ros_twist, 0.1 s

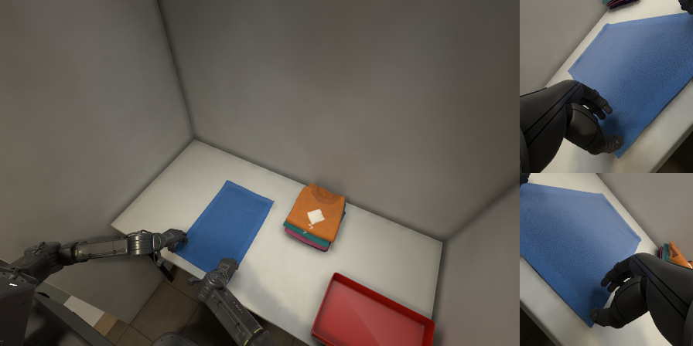R 457 -73 35, 4 1 -100, 98 20 4, 33, tips 12 17 104, 18 62 105, 3 63 105, -11 63 102, -23 64 92. L 455 144 34, 3 -1 -100, -98 21 -3, 33, tips 12 -16 105, 18 -63 105, 3 -62 105, -10 -62 102, -24 -65 92. Base. Camera 220 -365 1069, 54 31 -78, 49 -87 -1

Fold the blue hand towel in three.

right_twist: {linear: {x: 0.001, y: 0.000, z: -0.026}, angular: {x: 0.00, y: 0.00, z: 0.00}}
right_gripper: {position: 0.033}
right_thumb: {thumb_x: 0.000, thumb_y: 0.000, thumb_z: 0.000}
right_index: {index_x: 0.000, index_y: 0.000, index_z: 0.000}
right_middle: {middle_x: 0.000, middle_y: 0.000, middle_z: 0.000}
right_ring: {ring_x: 0.000, ring_y: 0.000, ring_z: 0.000}
right_little: {little_x: 0.000, little_y: 0.000, little_z: 0.000}
left_twist: {linear: {x: 0.000, y: -0.004, z: -0.026}, angular: {x: 0.00, y: 0.00, z: 0.00}}
left_gripper: {position: 0.034}
left_thumb: {thumb_x: 0.000, thumb_y: 0.000, thumb_z: 0.000}
left_index: {index_x: 0.000, index_y: 0.000, index_z: 0.000}
left_middle: {middle_x: 0.000, middle_y: 0.000, middle_z: 0.000}
left_ring: {ring_x: 0.000, ring_y: 0.000, ring_z: 0.000}
left_little: {little_x: 0.000, little_y: 0.000, little_z: 0.000}
cmd_vel: {linear: {x: 0.000, y: 0.000}, angular: {z: 0.00}}
